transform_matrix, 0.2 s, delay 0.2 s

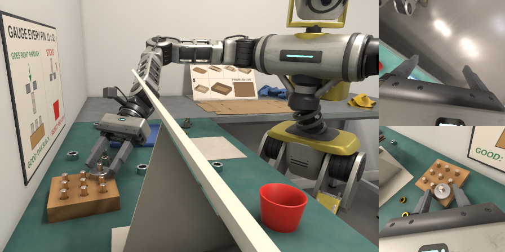R 632 -170 854, 75 30 -59, 37 -93 0, 52. L 303 463 960, 0 0 -100, 0 100 0, 110. Base. Camera 882 324 1096, -69 -67 -28, -70 71 3
right matrix: 0.550 0.365 0.751 0.632 0.213 -0.931 0.296 -0.170 0.807 -0.003 -0.590 0.854; gripper: 0.052
left matrix: -1.000 -0.001 0.000 0.303 -0.001 1.000 -0.001 0.463 0.000 -0.001 -1.000 0.960; gripper: 0.110
base: 0.000 0.000 0.000

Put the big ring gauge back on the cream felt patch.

right matrix: 0.661 0.367 0.654 0.635 0.257 -0.930 0.261 -0.169 0.705 -0.004 -0.709 0.847
